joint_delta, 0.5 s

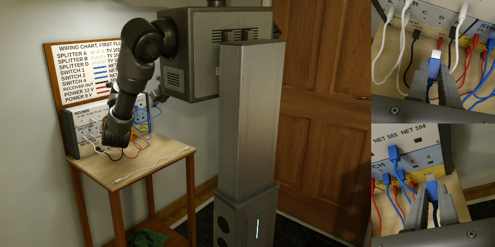R joints 47 16 -58 88 -37 -66 -92, 659 -66 220, 69 11 -72, 15 -99 -1, 15. L joints 23 10 -24 106 -23 -97 -120, 587 187 232, 55 14 -82, 25 -97 0, 15. Torso joints 921. Base. Camera -684 632 656, 78 -53 -35, -57 -82 -3

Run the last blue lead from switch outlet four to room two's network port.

R537461357280690690413485 L508479522489487513459485 B500500500
